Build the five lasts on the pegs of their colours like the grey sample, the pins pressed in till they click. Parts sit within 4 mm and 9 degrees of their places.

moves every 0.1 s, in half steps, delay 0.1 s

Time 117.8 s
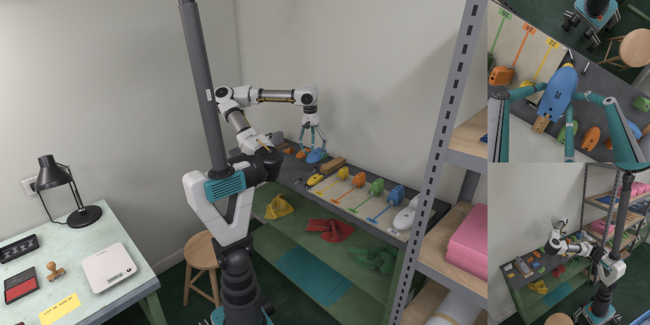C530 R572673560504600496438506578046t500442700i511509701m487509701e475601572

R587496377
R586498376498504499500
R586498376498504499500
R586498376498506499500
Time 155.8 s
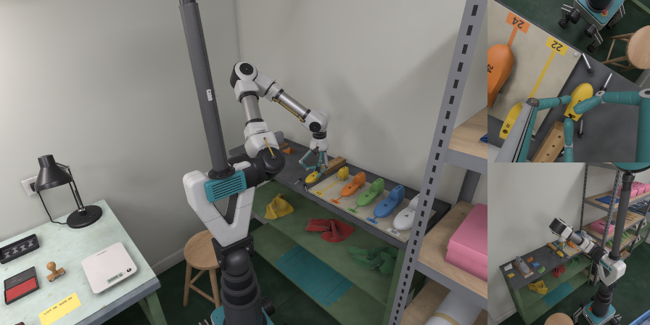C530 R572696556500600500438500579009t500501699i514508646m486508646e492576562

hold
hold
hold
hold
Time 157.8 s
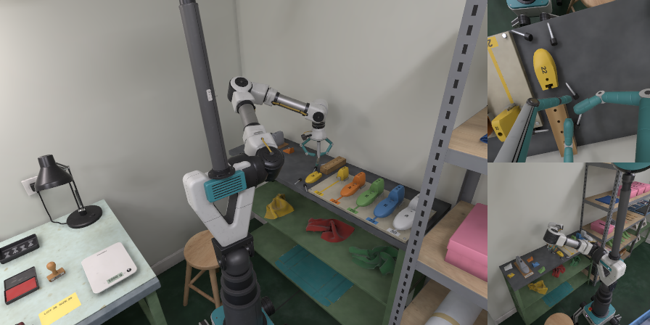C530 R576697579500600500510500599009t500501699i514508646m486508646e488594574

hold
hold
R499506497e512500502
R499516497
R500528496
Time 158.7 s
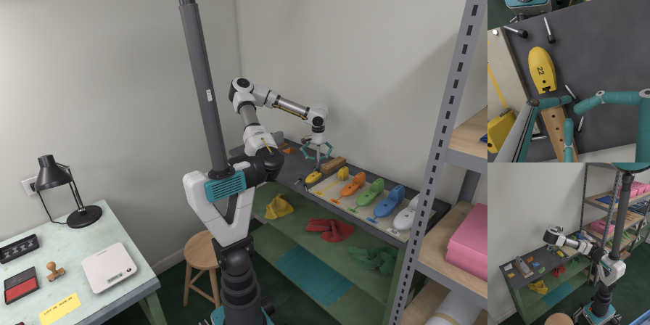C530 R576703579500600500510500599009t500501699i514508646m486508646e489596575

R483504506
R480498507
R479498509
R478498507
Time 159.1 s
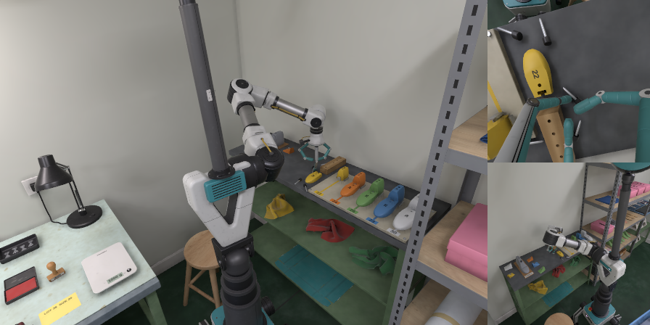C530 R573704581500600500510500599009t500501699i514508646m486508646e487597575

R476498506
R475496503
R478496502
R481494499
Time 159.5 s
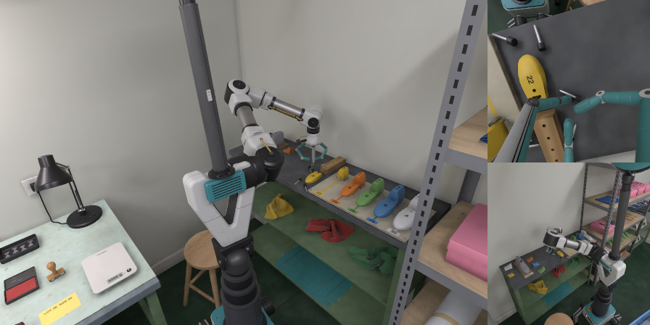C530 R570704582500600500510500599009t500501699i514508646m486508646e484597574

R485492499
R491478496
R497464497
R499454497
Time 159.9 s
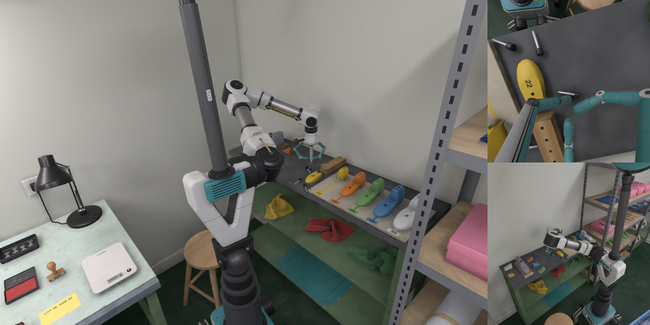C530 R568702582500600500510500599009t500501699i514508646m486508646e481596573

R501454498
R499466497
hold
hold
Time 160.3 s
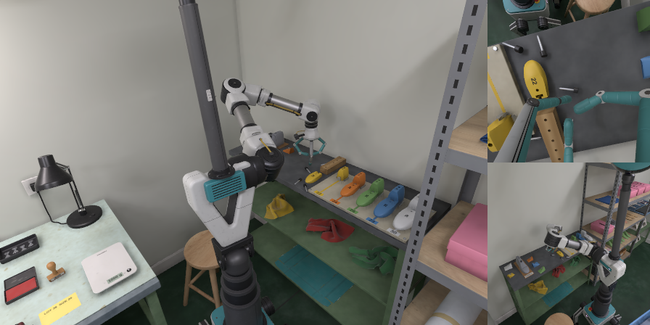C530 R568696582500600500510500599009t500501699i514508646m486508646e480594571

hold
hold
R508492495501506498500
R520488493499512497500e518504509
R541482488496526494500e528512517
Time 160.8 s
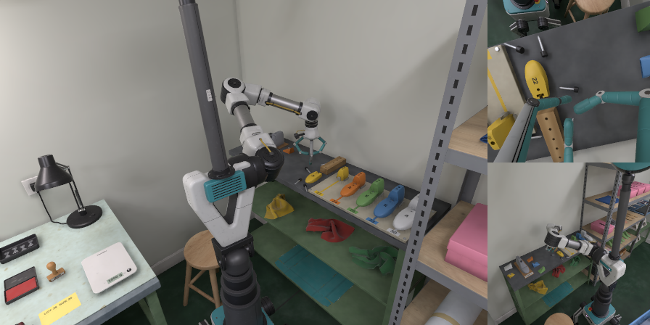C530 R569695582500600500512500599009t500501699i514508646m486508646e481594571

R562480483492538493500e541522526
R588480476488554487500e552538537
R609482471487564482500e566556546
R624492468487572478500e577568551
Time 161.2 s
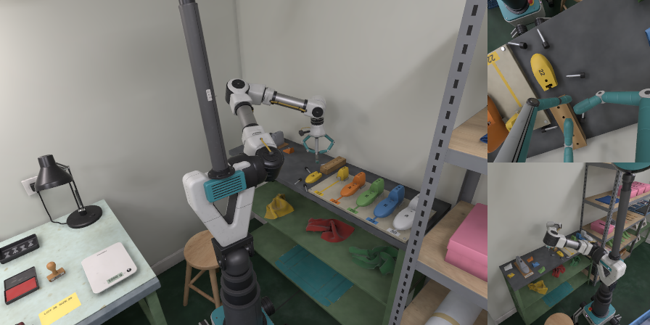C530 R581693579505600494536504593009t500501699i514508646m486508646e488598576

R626504467488574476500
R614514471491568477500
R597518475493558480500
R572518480496544483500
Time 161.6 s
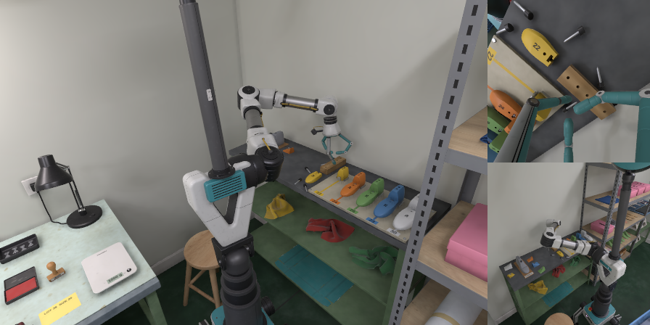C530 R600694574512598485568503573009t500501699i514508646m486508646e499609583

R549514484498530489500
R528510489499518491500
hold
R504500495
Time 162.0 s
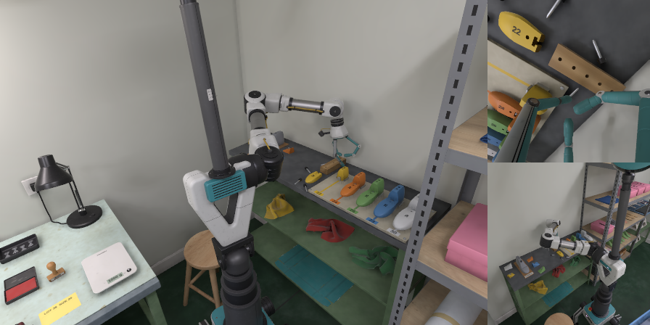C530 R607697572515597481578500563009t500501699i514508646m486508646e503614585

hold
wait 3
R501506496
R502514494499498502500
R505524493
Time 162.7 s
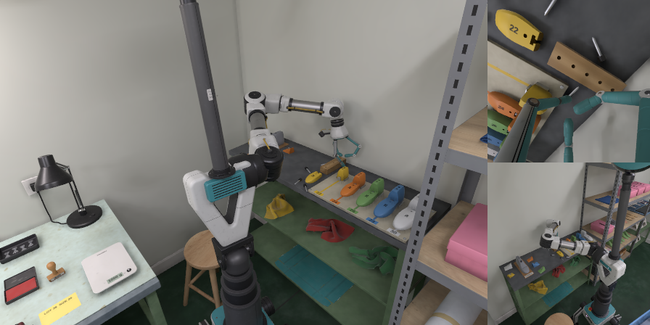C530 R607697572516597481578499563009t500501699i514508646m486508646e504615585

R505528493
R502524494
R501516496
hold
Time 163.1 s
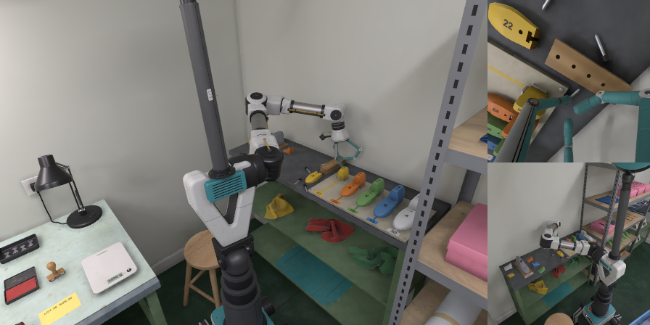C530 R608702571515597481577500563009t500501699i514508646m486508646e505616585

hold
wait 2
R500498496
R501500496
R506500500
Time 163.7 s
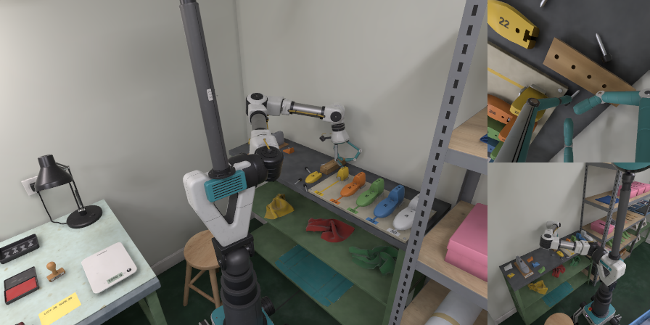C530 R608702571515597481577500563009t500501699i514508646m486508646e505617585

R512498502
R515498506
R518498505t500499501
R519498507
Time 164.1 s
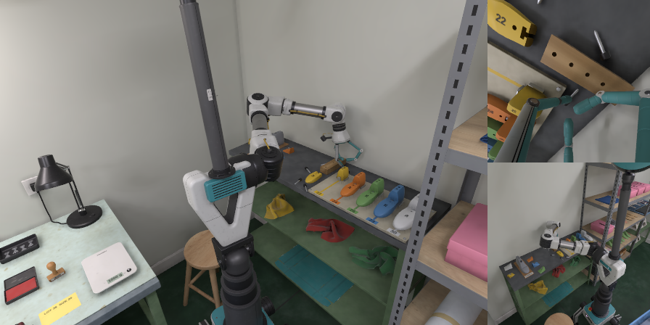C530 R610703572515597481577500563009t500501699i514508646m486508646e507617586

R519498507
R518498505
R512494502
R506480500
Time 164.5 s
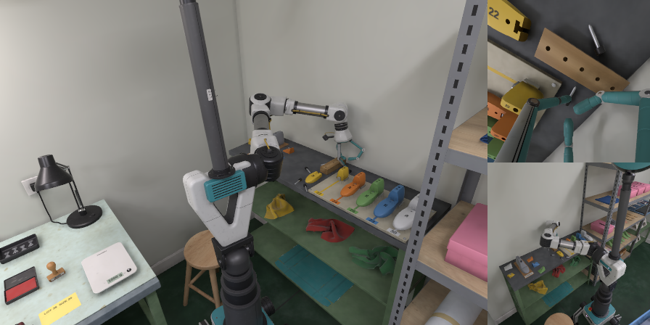C530 R613702574515597481577501563009t500500700i514508646m486508646e510618586

R503466499e508486497
R499454497
R499452497
R499464497
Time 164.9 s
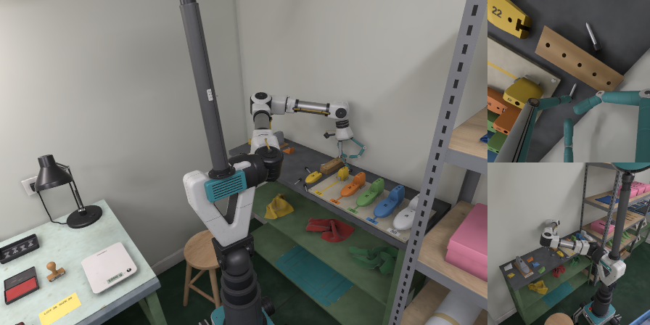C530 R613698574515597481577500563009t500500700i514508646m486508646e510615585

hold
hold
hold
hold
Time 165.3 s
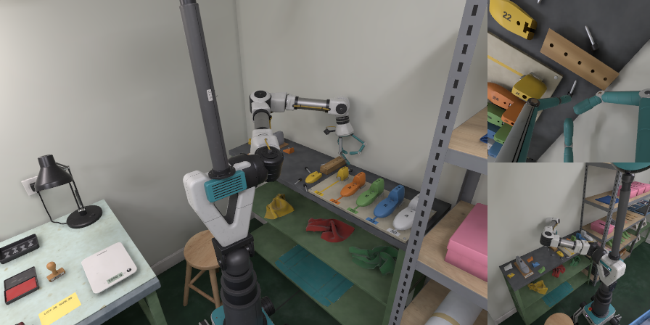C530 R613695574515597481577500563009t500500700i514508646m486508646e510614585

R490488503504500501500
R479478509505500504500
R458468525510500508500
R441464537515500512500
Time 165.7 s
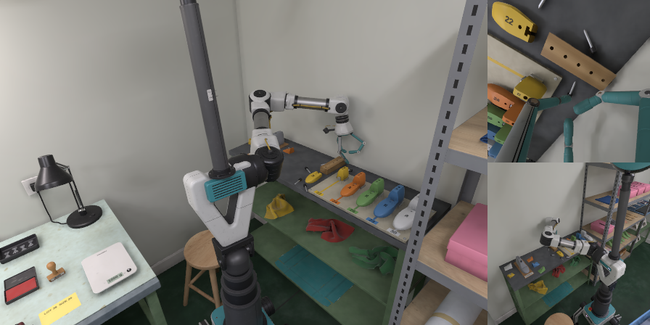C530 R611693576513598483577500563009t500500700i514508646m486508646e508612584

R422474552520500516500
R411488560523500517500
R414512557523502517500e468474488
R428530549520502516500e479484492
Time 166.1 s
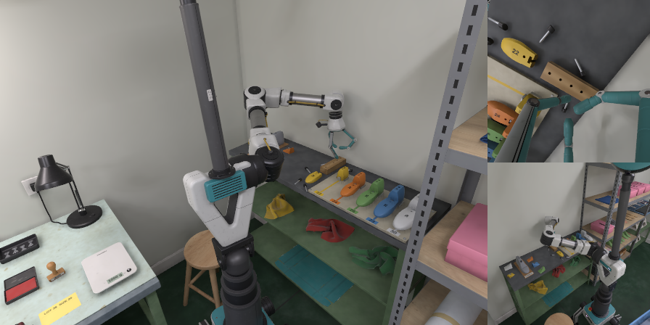C530 R596691586504600495578500563009t500500700i514508646m486508646e502607582

R449536532
R469534518508500507500
R485522507
R493510502
